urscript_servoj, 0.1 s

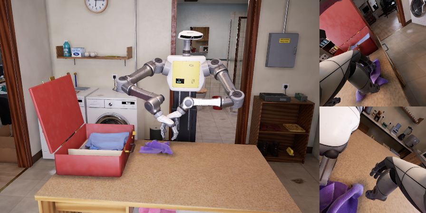R joints 61 48 -71 96 88 -46 -24, 650 -103 119, 0 0 -100, 21 98 0, 47, tips 13 19 134, 25 83 136, 6 83 135, -12 83 132. L joints 56 30 -77 112 50 -50 15, 499 -102 108, 0 -5 -100, -17 98 -5, 47, tips 13 -19 134, 25 -82 135, 7 -82 135, -11 -83 132. Torso joints 808. Base. Camera 2147 -31 729, -96 -8 -27, -9 100 1
servoj([1.0616, 0.8292, -1.2367, 1.6776, 1.5402, -0.8008, -0.4260]) # right
rq_move(138) # right
set_thumb([0.013, 0.019, 0.134]) # right
set_index([0.025, 0.083, 0.136]) # right
set_middle([0.006, 0.083, 0.135]) # right
set_ring([-0.012, 0.083, 0.132]) # right
servoj([0.9756, 0.5215, -1.3410, 1.9580, 0.8780, -0.8649, 0.2570]) # left
rq_move(139) # left
set_thumb([0.013, -0.019, 0.134]) # left
set_index([0.025, -0.082, 0.135]) # left
set_middle([0.007, -0.082, 0.135]) # left
set_ring([-0.011, -0.083, 0.132]) # left
set_torso([0.808])
set_base([0.000, 0.000, 0.0000])

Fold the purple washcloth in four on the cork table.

servoj([1.0521, 0.8146, -1.2538, 1.6565, 1.5309, -0.7779, -0.4371]) # right
rq_move(139) # right
set_thumb([0.014, 0.019, 0.135]) # right
servoj([0.9599, 0.5055, -1.3497, 1.9320, 0.8616, -0.8511, 0.2473]) # left
set_thumb([0.014, -0.019, 0.134]) # left
set_ring([-0.011, -0.082, 0.132]) # left
set_base([0.000, 0.000, 0.0004])
